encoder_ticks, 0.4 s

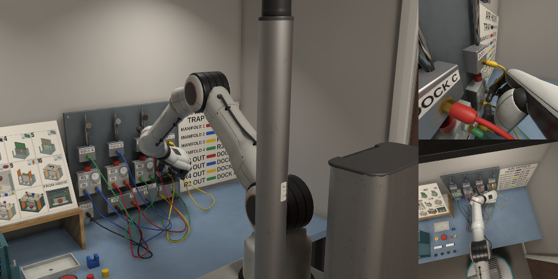R joints 7 47 78 126 -48 -22, 844 -233 131, 53 -8 -84, -7 -100 5, 0, tips 25 52 155, 28 79 157, 9 62 91, -14 59 81, -31 59 73. Torso joints 579. Base. Camera -507 652 689, 75 -61 -25, -63 -77 -1
2128,2583,2940,3477,1498,1799,0,25,52,155,28,79,157,9,62,91,-14,59,81,-31,59,73,579,0,0,2048

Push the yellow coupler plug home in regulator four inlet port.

2126,2580,2938,3482,1497,1794,0,27,72,144,30,59,145,9,64,90,-14,62,79,-31,59,72,579,0,0,2048
